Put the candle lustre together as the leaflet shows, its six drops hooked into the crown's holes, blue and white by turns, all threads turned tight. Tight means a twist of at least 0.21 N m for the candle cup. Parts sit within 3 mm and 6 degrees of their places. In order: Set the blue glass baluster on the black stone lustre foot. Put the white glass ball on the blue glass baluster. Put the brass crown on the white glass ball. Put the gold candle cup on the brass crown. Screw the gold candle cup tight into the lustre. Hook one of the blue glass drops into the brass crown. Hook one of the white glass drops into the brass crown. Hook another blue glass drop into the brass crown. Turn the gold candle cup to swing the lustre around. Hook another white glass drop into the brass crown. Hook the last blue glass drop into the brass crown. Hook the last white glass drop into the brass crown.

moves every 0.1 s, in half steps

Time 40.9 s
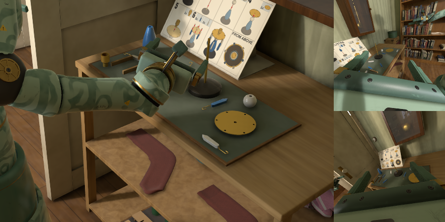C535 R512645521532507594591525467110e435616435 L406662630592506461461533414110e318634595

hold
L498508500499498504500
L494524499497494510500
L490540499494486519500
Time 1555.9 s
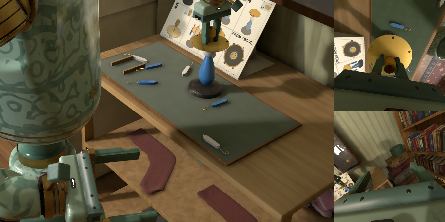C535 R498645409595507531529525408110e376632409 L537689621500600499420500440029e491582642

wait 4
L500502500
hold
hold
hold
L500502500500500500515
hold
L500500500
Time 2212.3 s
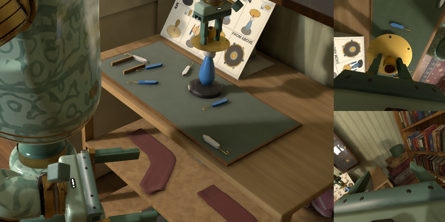C535 R498645409595507531529525408110e376632409 L537689621500600499420500440029e491582642

L500500500500500500471
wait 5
L498502500
hold
hold
L500502500500500500515
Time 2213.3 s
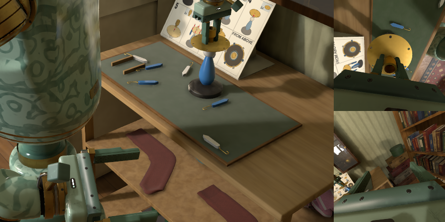C535 R498645409595507531529525408110e376632409 L537689621500600499420500440029e491582642

L500500500
hold
hold
L500500502500500500460
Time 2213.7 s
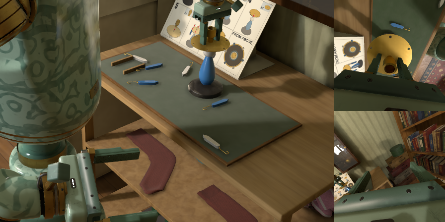C535 R498645409595507531529525408110e376632409 L537689621500600499420500440044e491582642

L500500502500500500460
L498500500500500500460
L500500500500500500490
L500500500500500500490
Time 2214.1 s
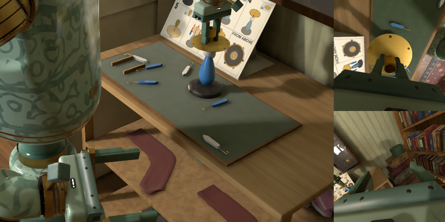C535 R498645409595507531529525408110e376632409 L537689621500600499420500440029e491582642

L500500500500500500490
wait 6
L500502500
hold
hold
L500502500500500500515
hold
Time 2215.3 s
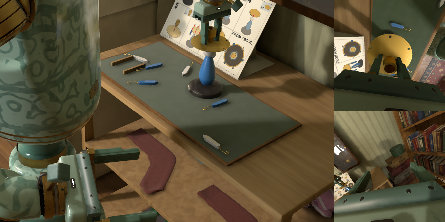C535 R498645409595507531529525408110e376632409 L537689621500600499420500440044e491582642

L500500500
hold
hold
L498500500500500500460
L498500500500500500460
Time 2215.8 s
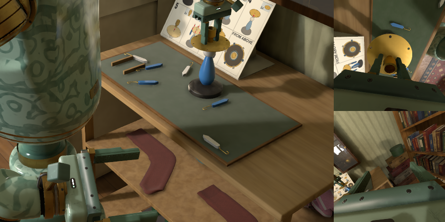C535 R498645409595507531529525408110e376632409 L537689621500600499420500440029e491581642

L500500500500500500464
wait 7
L500502500
hold
hold
L500502500500500500515
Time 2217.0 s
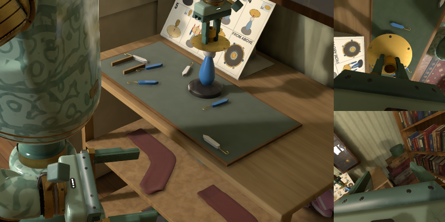C535 R498645409595507531529525408110e376632409 L537689621500600499420500440029e492581642

hold
L500500500
hold
L500500500500500500460
L498500500500500500460
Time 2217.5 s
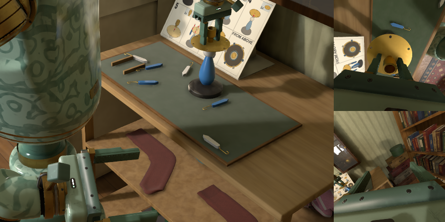C535 R498645409595507531529525408110e376632409 L537689621500600499420500440042e492581642

L498500500500500500460
L500500500500500500490
L500500500500500500490
L500500500500500500490
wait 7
L498502500500500500515
L498500500
